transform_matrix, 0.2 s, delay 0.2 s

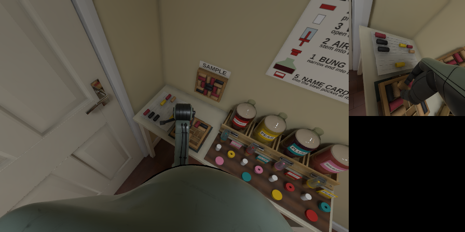R 533 151 73, -5 -18 -98, 89 43 -13, 6, tips 19 39 149, 21 75 150, 8 54 76, -13 51 68. Base. Head 21 55. Camera 97 26 802, 54 21 -82, 36 -93 0
matrix: -0.443 0.895 -0.053 0.533 0.885 0.427 -0.183 0.151 -0.141 -0.128 -0.982 0.073; gripper: 0.006; thumb: 0.019 0.039 0.149; index: 0.021 0.075 0.150; middle: 0.008 0.054 0.076; ring: -0.013 0.051 0.068
base: 0.000 0.000 0.000
head: 0.372 0.959

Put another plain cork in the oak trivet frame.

matrix: -0.003 0.986 -0.166 0.496 0.986 -0.025 -0.162 0.086 -0.164 -0.164 -0.973 0.072; gripper: 0.000; thumb: 0.020 0.047 0.147; index: 0.022 0.067 0.148
